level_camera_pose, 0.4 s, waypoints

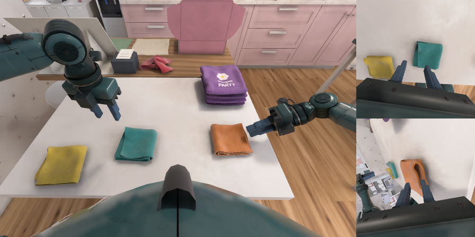R 257 438 325, -83 56 -4, 56 83 3, 27. L -202 328 303, 0 100 8, 99 1 -17, 46. Base. Head 0 49. Camera 1289, 0 75 66, 100 0 0
R564609331417556496556583503027 L449582326500600508599501483046 B500500500 E500500

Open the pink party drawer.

R569603331429571498571571503040
